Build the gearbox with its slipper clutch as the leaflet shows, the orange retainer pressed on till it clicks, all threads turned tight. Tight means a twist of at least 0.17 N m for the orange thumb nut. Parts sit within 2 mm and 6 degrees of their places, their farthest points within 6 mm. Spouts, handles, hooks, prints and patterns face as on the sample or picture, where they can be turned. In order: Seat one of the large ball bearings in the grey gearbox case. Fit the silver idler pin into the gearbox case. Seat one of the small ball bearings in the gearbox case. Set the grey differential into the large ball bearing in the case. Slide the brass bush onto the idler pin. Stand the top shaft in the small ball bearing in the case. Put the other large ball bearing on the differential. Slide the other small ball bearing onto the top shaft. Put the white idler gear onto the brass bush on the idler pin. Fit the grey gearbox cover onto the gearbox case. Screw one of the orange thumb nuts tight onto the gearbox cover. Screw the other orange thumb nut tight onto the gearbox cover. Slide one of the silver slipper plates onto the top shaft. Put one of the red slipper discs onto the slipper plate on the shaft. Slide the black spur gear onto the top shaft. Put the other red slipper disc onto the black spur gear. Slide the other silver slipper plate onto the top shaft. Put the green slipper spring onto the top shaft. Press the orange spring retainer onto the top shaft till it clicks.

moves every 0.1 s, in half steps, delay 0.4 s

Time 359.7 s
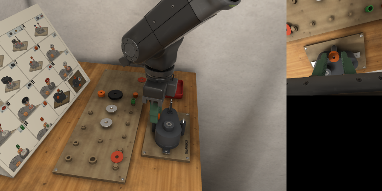C537 R512611373500600500520500598032e542480324

R502498500500392500500
R502498500500392500500
R502498498500392500500
R502498498500392500500
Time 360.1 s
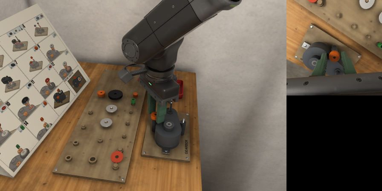C537 R511611373500600500443500582032e542480324

R502498498500394500500
R502500498500410500500
R502500498500432500500
R500498500500462502500
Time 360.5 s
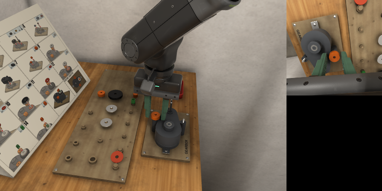C537 R512611373500600500401500515032e542480324

R500498500500486502500
hold
R502500498500500500468
hold
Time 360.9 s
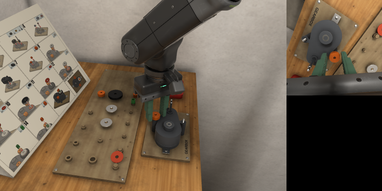C537 R512611373501600500413501450032e542480324

R502498498
hold
hold
hold
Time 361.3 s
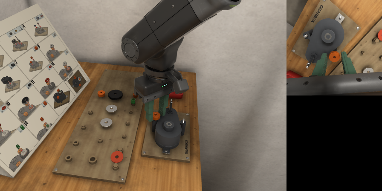C537 R511611373500600500417500445032e542480324

R502498498500528500500
R502498498500558500500
R502498498500582500500
R502498498500598500500
R502498498500606500500
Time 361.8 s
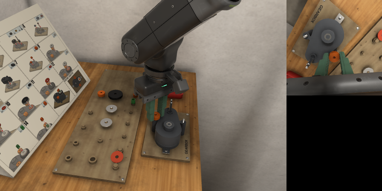C537 R511611373500600500412500452024e542480324

R502498498500608500500
R502498498500608500500
R502498498500608500500
R502498498500608500500
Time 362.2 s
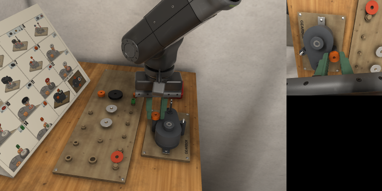C537 R511611373500600500400500509024e542480324

R502498498500608500500
R502498498500608500500
R502498498500608500500
R502498500500608500500
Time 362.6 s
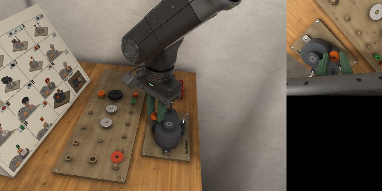C537 R511611373500600500438500578024e542480324

R502498500500608500500
R502498500500608500500
R502498500500610500500
R502496500500610500500
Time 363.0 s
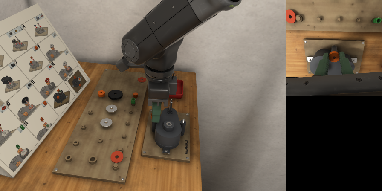C537 R511611373500600500514500599024e542480324

R502496500500608500500
R502496500500608500500
R502496500500608500500
R502496500500608500500
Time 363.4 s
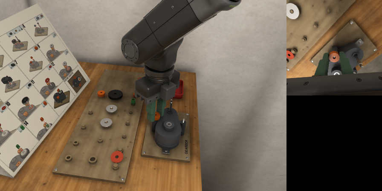C537 R511611373500600500582500558024e542480324

R502496500500608500500
R502496500500608500500
R502496500500608500500
R502496500500608500500
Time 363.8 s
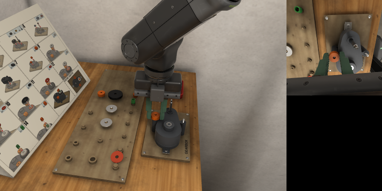C537 R511611373500600500598500481024e542480324

R504496500500608500500
R504496500500608500500
R504496500500606500500
R502496500500590500500
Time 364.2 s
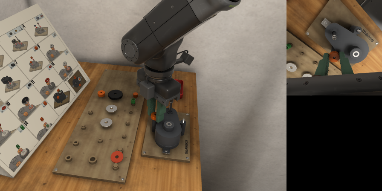C537 R511611373500600500545500411024e542480324

R502496498500570500510
R502496498500540500508
hold
hold
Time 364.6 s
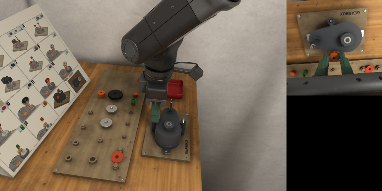C537 R511611373500600500478500402024e542480324

R502500500500496500500
R502500500500472500500
R502498498500446500500
R502498498500420500500
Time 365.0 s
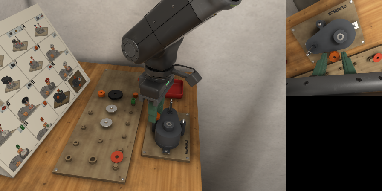C537 R511611373500600500455500411032e542480324

R502498498500400500500
R502500498500394500500
R502500498500392500500
R502498498500392500500
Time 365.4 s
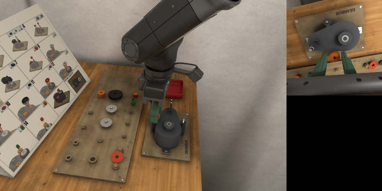C537 R511611373500600500481500402032e542480324

R502498500500392500500
R502498500500392500500
R500498498500392500500
R500498498500392500500
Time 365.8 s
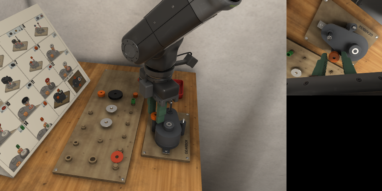C537 R512611373500600500557500418032e542480324

R502500498500392500500
R502500498500392500500
R502498498500392500500
R502498498500392500500
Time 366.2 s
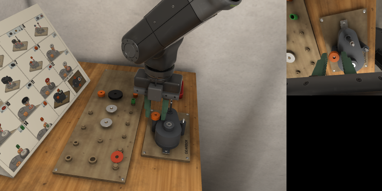C537 R511611373500600500599500485032e542480324

R502498500500392500500
R502498500500392500500
R502500498500392500500
R502500498500392500500
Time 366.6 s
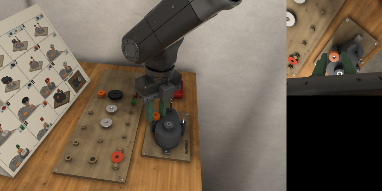C537 R511611373500600500579500561032e542480324

R500498498500392500500
R500498500500392500500
R502498500500392500500
R502498498500392500500
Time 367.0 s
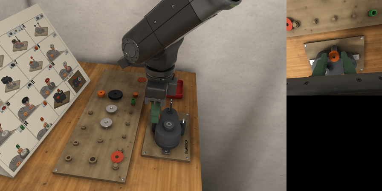C537 R512611373500600500500500600032e542480324

R502498498500392500500
R502498498500392500500
R502500498500392502500
R502500498500392502500
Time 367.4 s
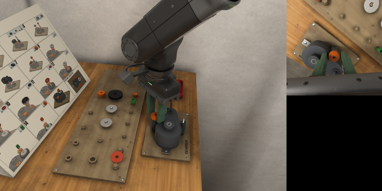C537 R512611373500600499435501576032e542480324

R502498500500394500500
R500498500500410500500
R500498498500430500500
R502498498500460500500
